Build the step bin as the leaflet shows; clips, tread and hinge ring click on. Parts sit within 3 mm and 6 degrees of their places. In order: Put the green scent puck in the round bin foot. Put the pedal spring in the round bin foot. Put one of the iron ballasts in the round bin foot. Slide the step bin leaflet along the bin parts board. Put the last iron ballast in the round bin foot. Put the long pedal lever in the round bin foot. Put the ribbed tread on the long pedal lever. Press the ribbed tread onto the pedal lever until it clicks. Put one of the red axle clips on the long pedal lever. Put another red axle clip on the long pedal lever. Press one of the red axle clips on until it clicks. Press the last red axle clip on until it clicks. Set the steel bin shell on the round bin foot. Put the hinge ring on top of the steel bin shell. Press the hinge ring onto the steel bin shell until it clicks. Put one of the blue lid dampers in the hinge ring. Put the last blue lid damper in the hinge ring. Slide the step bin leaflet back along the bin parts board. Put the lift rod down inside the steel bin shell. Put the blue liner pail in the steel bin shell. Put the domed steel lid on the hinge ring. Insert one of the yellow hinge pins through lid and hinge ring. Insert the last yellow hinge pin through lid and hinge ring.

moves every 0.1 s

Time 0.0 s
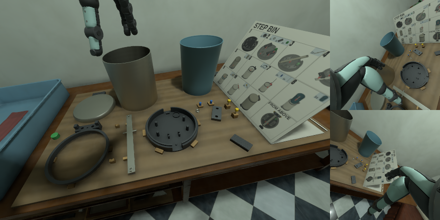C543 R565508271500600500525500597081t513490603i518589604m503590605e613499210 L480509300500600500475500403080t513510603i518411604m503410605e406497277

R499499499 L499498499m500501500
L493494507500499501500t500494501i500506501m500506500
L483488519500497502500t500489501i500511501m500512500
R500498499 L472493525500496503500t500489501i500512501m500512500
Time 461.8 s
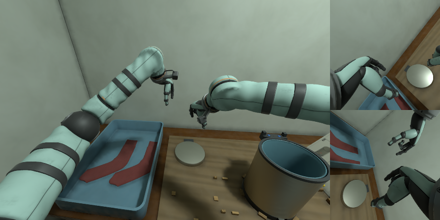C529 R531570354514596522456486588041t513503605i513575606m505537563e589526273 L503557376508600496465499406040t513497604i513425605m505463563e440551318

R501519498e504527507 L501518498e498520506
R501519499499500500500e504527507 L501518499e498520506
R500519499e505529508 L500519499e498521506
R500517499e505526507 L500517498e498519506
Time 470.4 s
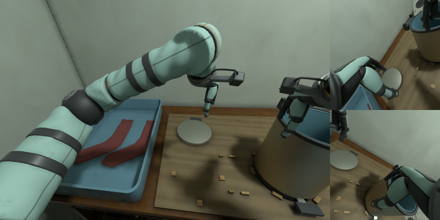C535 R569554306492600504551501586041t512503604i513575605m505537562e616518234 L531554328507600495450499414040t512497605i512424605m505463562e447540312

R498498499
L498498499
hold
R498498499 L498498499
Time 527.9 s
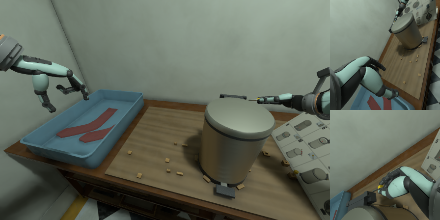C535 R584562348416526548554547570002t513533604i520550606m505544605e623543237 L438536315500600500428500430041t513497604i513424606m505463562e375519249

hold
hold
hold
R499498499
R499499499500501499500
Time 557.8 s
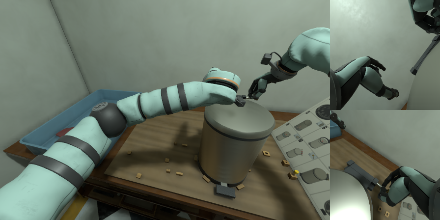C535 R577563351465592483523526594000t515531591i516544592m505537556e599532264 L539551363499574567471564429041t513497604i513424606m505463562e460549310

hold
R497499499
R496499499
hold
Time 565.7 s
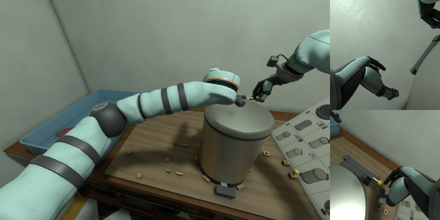C535 R580564349465592483523526594006t515526591i515553592m505536562e602533262 L539551363499574567471564429041t513497604i513424606m505463562e460549310

Ri501495500
hold
Rt500502500i500497500
Rt500503500
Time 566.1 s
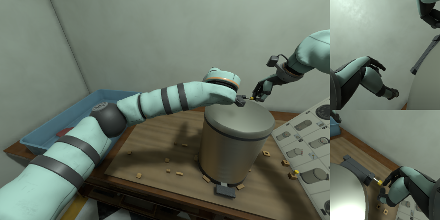C535 R580564349465592483523526594001t515528591i516548592m505536562e602533262 L539551363499574567471564429041t513497604i513424606m505463562e460549310

Rt500504500
Rt500501499i500498499
Rt500502498i500497498m500500498
Rt500501500i500501500m500501500
Ri500501500m500500501
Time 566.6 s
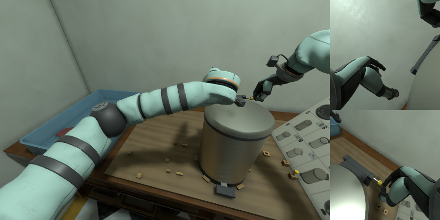C535 R580564349465592483523526594000t515531590i516545591m505536561e602533262 L539551363499574567471564429041t513497604i513424606m505463562e460549310

hold
hold
R496498500
R492498501
R491498501
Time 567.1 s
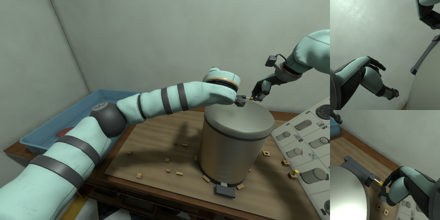C535 R579564350465592483523526594000t515532591i516547591m506536563e601533263 L539551363499574567471564429041t513497604i513424606m505463562e459549310

R491498501e493498505
R492499500e494498505
R493498500 Le500497500
hold
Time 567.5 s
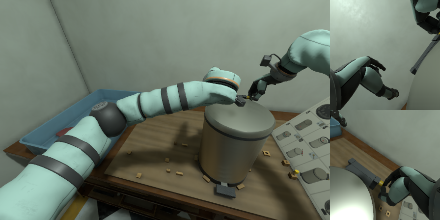C535 R576564350465592483523526594000t515532591i516547591m506536563e599532264 L539551363499574567471564429041t513497604i513424606m505463562e459548310

hold
L498499499
hold
R500497498
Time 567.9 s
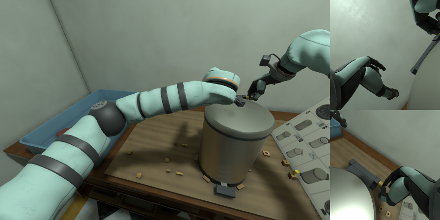C535 R576564351465592483523526594000t515532591i516547591m506536563e599532264 L539551363499574567471564429041t513497604i513424606m505463562e459548310

R508491496
R515485492501499500500
R514480482502496498500
R510478470504492496500
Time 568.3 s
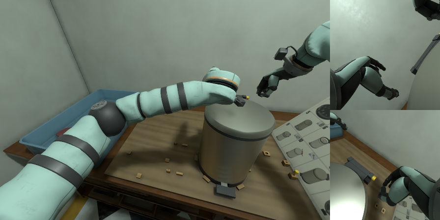C535 R581559347467593484521524595000t515532591i516547591m506536563e603530260 L539551363499574567471564429041t513497604i513424606m505463562e459548310

R509484459505491495500
R511492451504491494500
R512496448504490495500
R512498448504490495500
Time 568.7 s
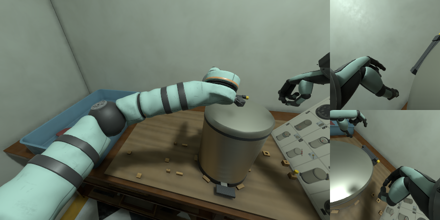C535 R586555327477596488509515598000t515532591i516547591m506536563e617528241 L539551363499574567471564429041t513497604i513424606m505463562e459548311

R511498447504490495500
R510497447503490495500
R509497447503490495500
R508497447504490495500
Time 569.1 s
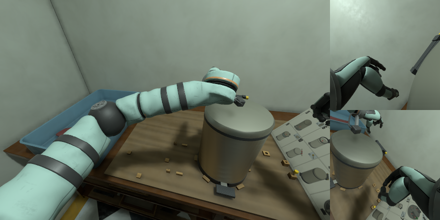C535 R592554302487599493494507600000t515532591i516547591m506536563e625528218 L539551363499574567471564429041t513497604i513424606m505463562e459548311

R508497446504491495500
R507497446503491495500
R506497449503490495500
R505497454503491495500
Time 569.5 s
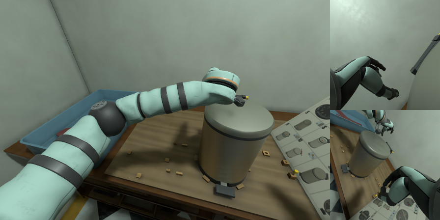C535 R596554279496600499480501598000t515532591i516547591m506536563e624526192 L539551363499574567471564429041t513497604i513424606m505463562e459548311

R503498463502493496500e489501462
R502498474501495498500
R501499486500497499500
hold
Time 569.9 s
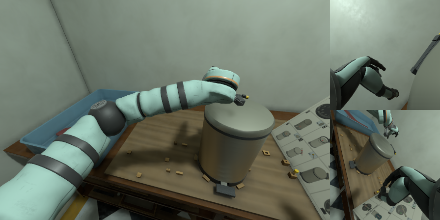C535 R597553270500600501474499597000t515532591i516547591m506536563e620526178 L539551363499574567471564429041t513497604i513424606m505463562e459548311

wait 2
R498498499
Lt500501500i500498500m500500503
Lt500505500i503496500m499497517
Lt500507501i505490500m499479536
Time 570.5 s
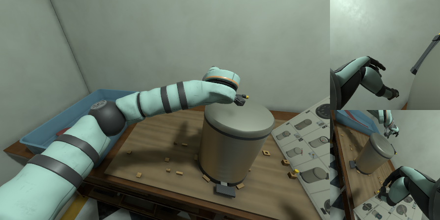C535 R597553270500600500474500597000t515532591i516547591m506536563e620526178 L539551363499574567471564429041t513497604i513423606m505463564e459548311

Lt500509500i505491499m500459538
Lt500508499i504494500m501451526
Lt500506498i503496499
hold
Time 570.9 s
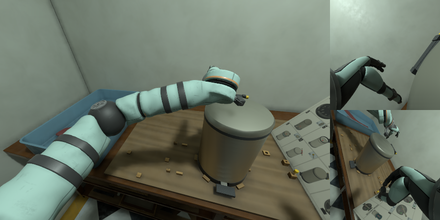C535 R597553270500600500474500597000t515532591i516547591m506536563e620526178 L539551363499574567471564429080t513508604i519413605m505417606e459548311

Lm500493499
hold
hold
L498489500495501500500t500490501i500505501m500505500
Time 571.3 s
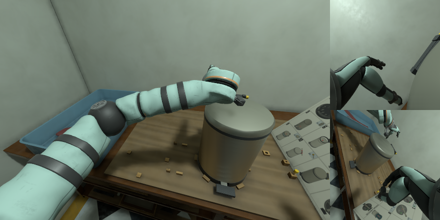C535 R597553270500600500474500597000t515532591i516547591m506536563e620526178 L539551363499574567471564429080t513510603i520411604m505410605e459548311

L498478500489503501500t500484501i500511501m500512500
L499471499488504501500t500484501i500513501m500512500
L498468499490504501500t500486500i500512500m500512500
L498472500492503501500t500486500i500511500m500512500
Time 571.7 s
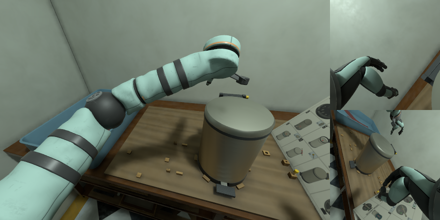C535 R597553270500600500474500597000t515532591i516547591m506536563e620526178 L539540363500584554466551421057t513494604i520424606m505423605e461540310

L498480500494502500500t500486500i500511500m500512500
L499489499t500494500i500511500m500512500
L499496499t500496500i500511500m500511500
Lt500498500i500506500m500505500
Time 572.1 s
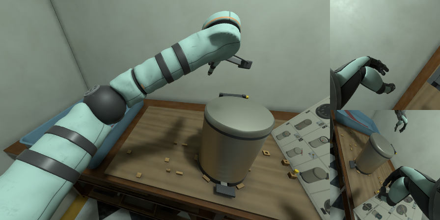C535 R597553270500600500474500597000t515532591i516547591m506536563e620526178 L539535363501587549465546419034t513483604i520436606m505436605e462537309

L498498499t500501500i500501500m501500500
Lt500498500i500501500m500501500
Lt500499500m500502500
L498498499t500498500i500503500m500502500
Lt500498500m500502500
L498498499t500499500i500501500m500501500
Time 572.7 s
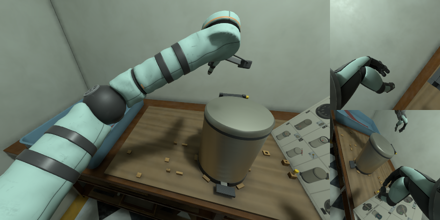C535 R597553270500600500474500597000t515532591i516547591m506536563e620526178 L539535363501587550465547419026t513480604i520442606m505441605e462536309

Le499496499
Li500499500
hold
B500498500
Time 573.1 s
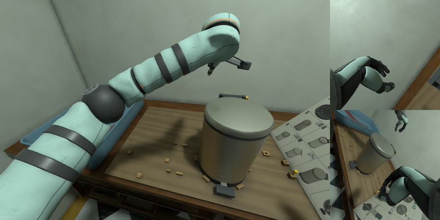C535 R597554270500600500474500597000t515532591i516547591m506536563e620526179 L539535363501587550465547419026t513480604i520441606m505442605e462536309

B500492500
B500484500
B500476500
B500468500
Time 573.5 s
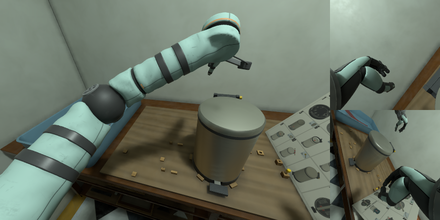C535 R597553270500600500474500597000t515532591i516547591m506536563e619526178 L539535363502587549465547419026t513480604i520441606m505442605e461536309

B500461501
B500454501
B499448500
B499442500
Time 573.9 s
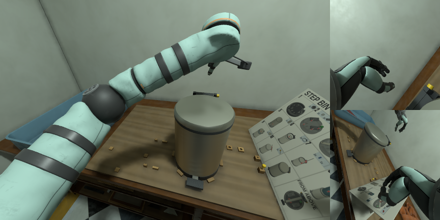C535 R597553270500600500474500597000t515532591i516547591m506536563e617526179 L539536363501587549465547419026t513480604i520441606m505442605e459536309

B500439501
B500435501
B500433500
B500431500
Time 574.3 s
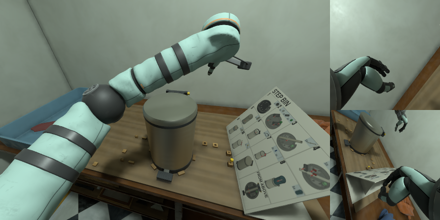C535 R597554270500600500474500597000t515532591i516547591m506536563e616526179 L539535363501587550465547419026t513480604i520441606m505442605e458536310

B500431500
B499432501
B499434501
B500437500
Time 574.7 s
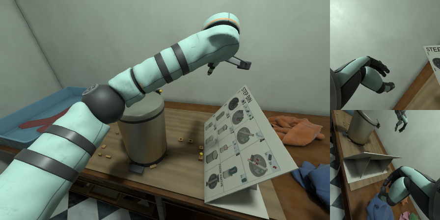C535 R597554270500600500474500597000t515532591i516547591m506536563e616526180 L539535363501587550465547419026t513480604i520441606m505442605e458536310

B500440500
B500445501
B500451501
B500457500
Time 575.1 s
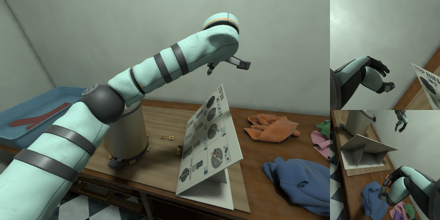C535 R597554270500600500474500597000t515532591i516547591m506536563e619526179 L539536364501587550465547419026t513480604i520441606m505442605e460536309

B499464500
B499471500
B500480500
B500488500
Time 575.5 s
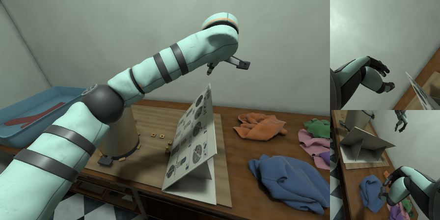C535 R596554270500600500474500597000t515532591i516547591m506536563e618526180 L538535364501587550465547419026t513480604i520441606m505442605e459536310

hold
hold
hold
hold
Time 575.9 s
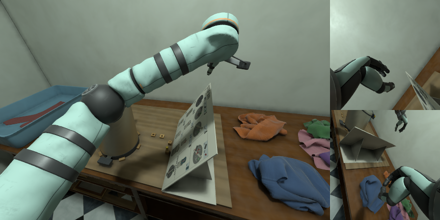C535 R597553270500600500474500597000t515532591i516547591m506536563e620526178 L539535363501587549465547419026t513480604i520441606m505442605e462536309

hold
hold
hold
hold
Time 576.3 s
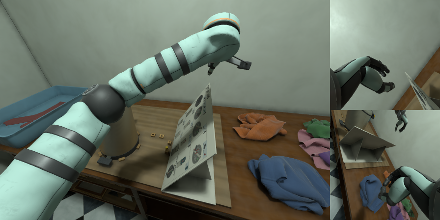C535 R597554270500600500474500597000t515532591i516547591m506536563e619526178 L539535363501587550465547419026t513480604i520441606m505442605e461536309

L496501498
L488514494499500500500
L479529491498501500500
L472539489498501500500
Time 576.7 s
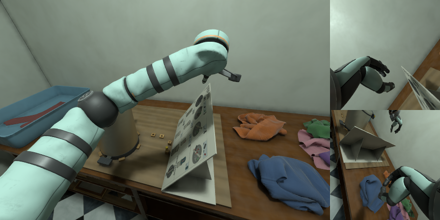C535 R597554270500600500474500597000t515532591i516547591m506536563e619526179 L533545361502588548464546419026t513480604i520441606m505442605e455541311

L469542488497501500500
L468542487495501501500
L468542486493502501500e464522501
L468542486492502501500e463519498
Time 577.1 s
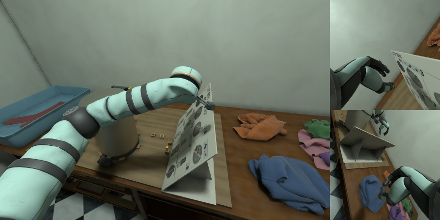C535 R597554270500600500474500597000t515532591i516547591m506536563e620526178 L522561356502590543462541417026t513480604i520441606m505442605e440552313

L467542486491503501500
L466541487490503501500
L467541488489503502500
L469542488487504502500
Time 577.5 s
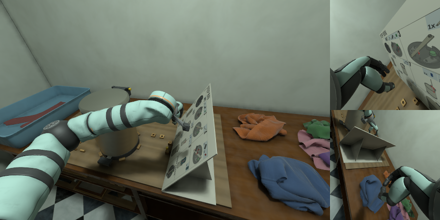C535 R597554270500600500474500597000t515532591i516547591m506536563e620526178 L506583350502596528457526414026t513480604i520441606m505442605e423561310

L471543489486504502500
L475543491486504502500
L481541493485504501500
L487533496487504501500
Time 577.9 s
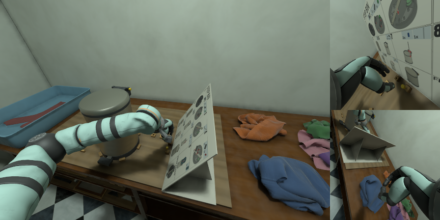C535 R597554270500600500474500597000t515532591i516547591m506536563e620526179 L497601346501600508452508413026t513480604i520441606m505442605e412569306

L493523498491503501500
L497512499
hold
L500498499500500500500
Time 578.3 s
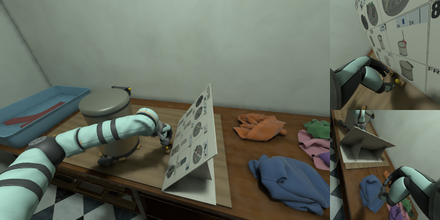C535 R597554270500600500474500597000t515532591i516547591m506536563e620526178 L495608345500600500449500414026t513480604i520441606m505442605e411571304

hold
L499500499
L500507499500501500500
L501515499
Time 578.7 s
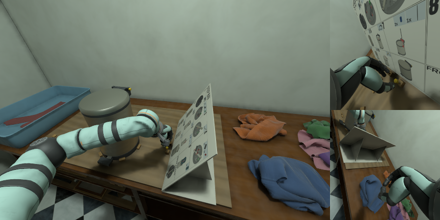C535 R597554270500600500474500597000t515532591i516547591m506536563e620526179 L496610345500600500448500414026t513480604i520441606m505442605e411572304

L501516499
L500513499500500500500
L499512499
L499511499
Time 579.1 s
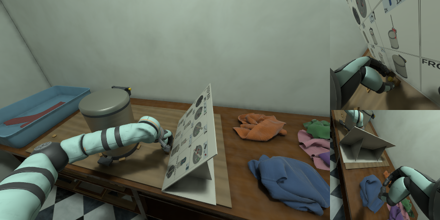C535 R597554270500600500474500597000t515532591i516547591m506536563e620526179 L496617345500600500448500414026t513480604i520441606m505442605e412576303

hold
L499500499
L499499499
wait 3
L500499499
hold
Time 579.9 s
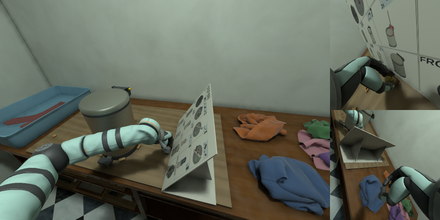C535 R597554270500600500474500597000t515532591i516547591m506536563e620526179 L496618345500600500448500414026t513480604i520441606m505442605e412577303

L500498500
hold
hold
hold
Lt500495500i500506500m500505500
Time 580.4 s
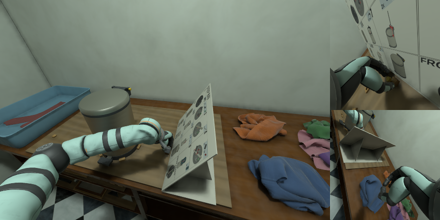C535 R597554270500600500474500597000t515532591i516547591m506536563e620526179 L496618345500600500448500414026t513480604i520441606m505442605e412577303

hold
Li500506500m500505500
Lt500496500i500507500m500505500
Lt500496500i500506500m500505500
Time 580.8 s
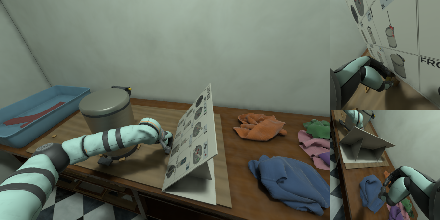C535 R597554270500600500474500597000t515532591i516547591m506536563e620526179 L496618345500600500448500414013t513474604i520449606m505448605e412577303

Lt500496500i500507500m500505500
Lt500496500i500507500m500505500
Lt500496500i500506499m500505500
Lt500499500i499503499m500501499
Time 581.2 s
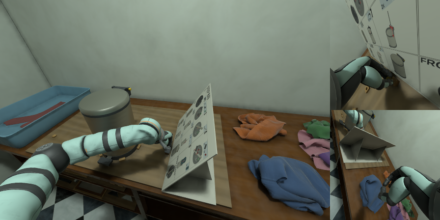C535 R597554270500600500474500597000t515532591i516547591m506536563e620526179 L496618345500600500448500414005t513472605i521455606m505452606e412577303

Lt500494498i499502498m500502498
L499499499t501490496i499503498m500504497
hold
Lt500494498i499502499m500504498
